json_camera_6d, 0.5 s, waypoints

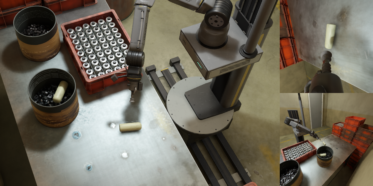R -36 39 1908, -8 97 21, -46 -22 86, 40. Base. Camera 1734, 4 -55 -83
{"arm": {"position": [-0.036, 0.039, 1.908], "rotation": [-0.885, 0.023, -0.466, -0.458, -0.225, 0.860], "gripper": 0.040}, "base": [0.000, 0.000, 0.000]}

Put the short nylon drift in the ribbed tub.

{"arm": {"position": [-0.027, 0.095, 1.938], "rotation": [-0.745, 0.178, -0.643, -0.664, -0.116, 0.738], "gripper": 0.040}, "base": [0.000, 0.000, 0.000]}
